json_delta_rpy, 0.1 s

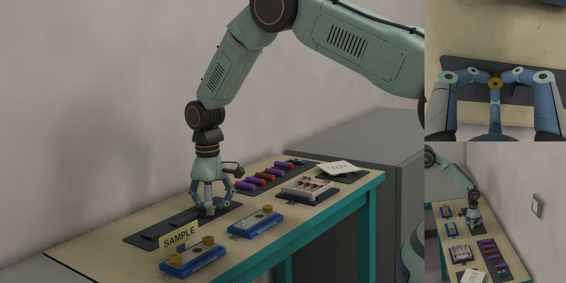R 519 -225 5, 1 1 -100, 69 72 1, 21, tips 0 -18 132, 17 9 132, -16 9 132. Base. Camera 53 842 485, 38 -89 -25, -93 -37 -8

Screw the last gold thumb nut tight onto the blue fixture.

{"arm": {"position": {"x": 0.0, "y": 0.0, "z": 2.9}, "grip": 0.03}}
